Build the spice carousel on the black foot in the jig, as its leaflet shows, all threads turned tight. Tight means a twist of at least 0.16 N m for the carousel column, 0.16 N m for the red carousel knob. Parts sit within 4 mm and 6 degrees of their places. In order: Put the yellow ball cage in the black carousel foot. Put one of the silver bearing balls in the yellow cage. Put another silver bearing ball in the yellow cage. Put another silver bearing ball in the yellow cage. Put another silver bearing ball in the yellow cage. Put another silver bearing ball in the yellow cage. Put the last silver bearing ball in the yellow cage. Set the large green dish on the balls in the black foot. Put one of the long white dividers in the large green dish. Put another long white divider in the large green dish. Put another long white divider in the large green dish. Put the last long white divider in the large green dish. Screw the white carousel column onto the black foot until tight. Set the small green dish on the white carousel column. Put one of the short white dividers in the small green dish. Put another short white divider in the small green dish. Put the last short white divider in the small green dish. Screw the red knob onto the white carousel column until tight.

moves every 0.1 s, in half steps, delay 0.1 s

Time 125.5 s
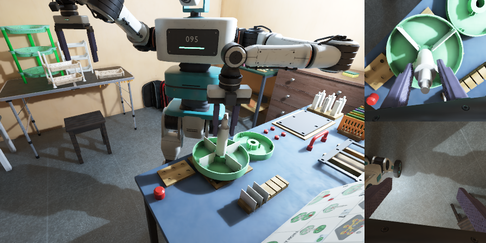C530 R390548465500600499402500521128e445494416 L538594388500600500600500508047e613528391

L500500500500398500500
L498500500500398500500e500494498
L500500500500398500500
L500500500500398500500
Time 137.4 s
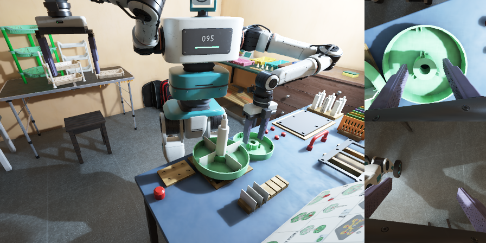C530 R409548414500600499402500479128e480494391 L578623416500600500593500537069e646541446

L500516500
hold
hold
L500500500500500500469
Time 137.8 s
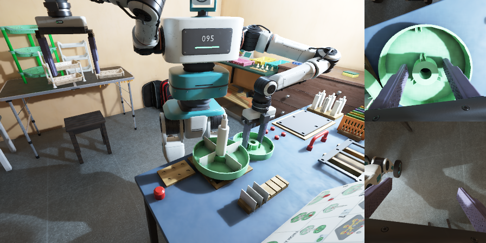C530 R409548414500600499402500479128e480494391 L578627416500600500593500537069e645543445

hold
hold
hold
hold
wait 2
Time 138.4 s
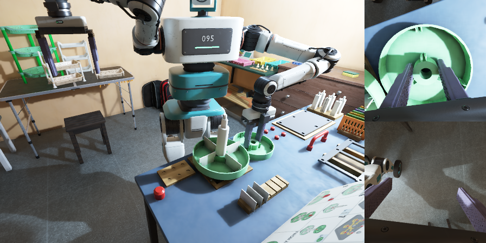C530 R409548414500600499402500479128e480494391 L578627416500600500593500537048e645543445

hold
L500480500
L500454500
L500426500e508458499
L498404498500498500500
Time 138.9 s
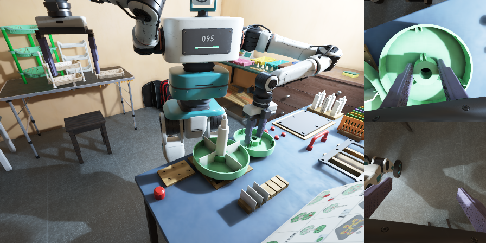C530 R409548414500600499402500479128e480494391 L578621416500600500593500537048e646541445

L493394493500490500500
L483396488500480500500
L470400479502464500500
L459404472502452500500
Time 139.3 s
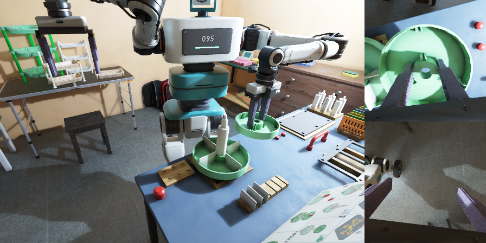C530 R409548414500600499402500479128e480494391 L576598414500600500588500547048e646530444

L451406467500446500500
L449408465500442500500e453444449
L447414463500436500500e446440453
L444424460498432500500e442444456
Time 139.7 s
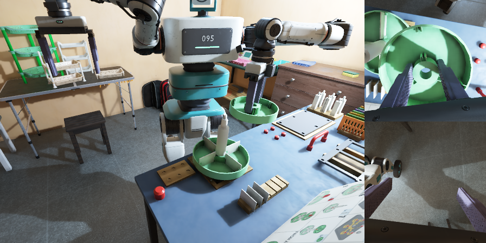C530 R409548414500600499402500479128e480494391 L565577407500600501560500580048e637519432

L438444458498428500500
L436462456500424502500
L436480454500422502500
L436490454498424500500
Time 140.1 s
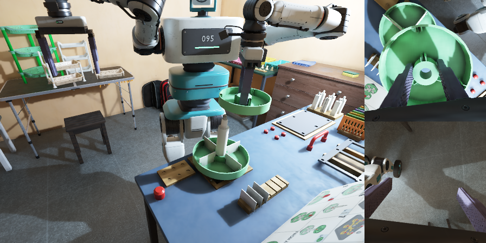C530 R409548414500600499402500479128e480494391 L551566398500600501508499600048e623509423

L438498456498426500500
L442504460498430500500
L459516472498450500500
L477524484498474502500
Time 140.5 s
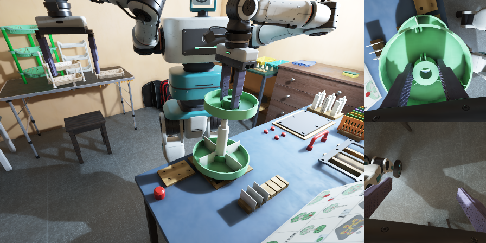C530 R409548414500600499402500479128e480494391 L538566389501600501455499589048e609505416

L493518493498490502500
L500506498
hold
L500500500500500500500
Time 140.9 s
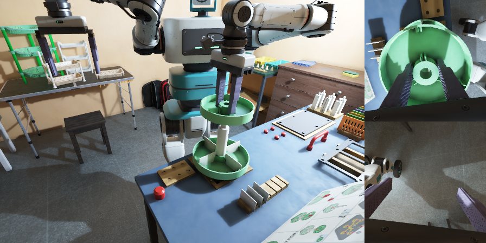C530 R409548414500600499402500479128e480494391 L536569387500600500449500586048e606506414

L500502500
L500512500
L502526502
L502536502
L502540500
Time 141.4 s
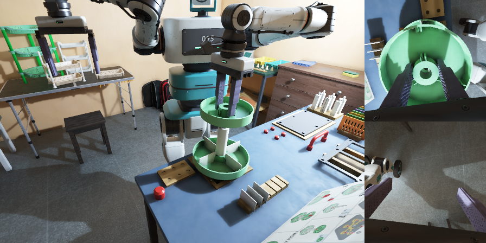C530 R409548414500600499402500479128e480494391 L536572387500600500449500586048e607508414

L500540500
L500536500
L500528500e498506498
L500520502
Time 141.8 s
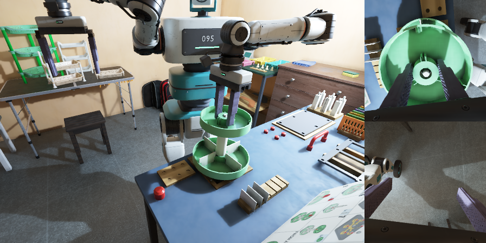C530 R409548414500600499402500479128e480494391 L537581387500600500448500586048e607512413

hold
L500502500
hold
hold
L500502500500500500516
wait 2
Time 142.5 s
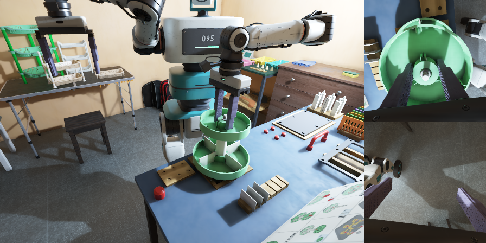C530 R409548414500600499402500479128e480494391 L536584388500600500449500586048e607513413

hold
hold
hold
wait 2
L500480498
